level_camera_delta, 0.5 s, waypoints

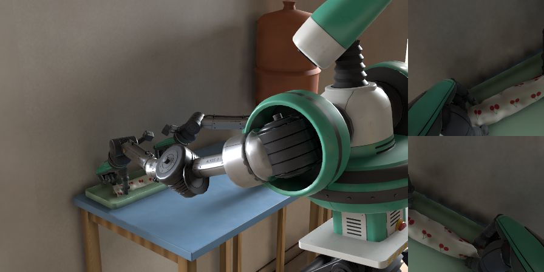R -154 643 1596, -20 97 -11, -71 -7 70, 7, tips 14 27 126, 16 55 126, 6 44 68, -10 41 61, -21 40 55. L -267 644 1476, 12 97 22, 72 7 -69, 22, tips 15 -20 125, 15 -68 126, 7 -44 65, -10 -42 58, -22 -41 53. Base. Camera 665, 0 31 95, 100 1 0

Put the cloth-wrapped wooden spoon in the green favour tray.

R500495500500500500535t500481498i499531498m500500506r500498504l500499504 L501495499500500500522t499514499i500483499m499501509r500503507l500502506 B500500500
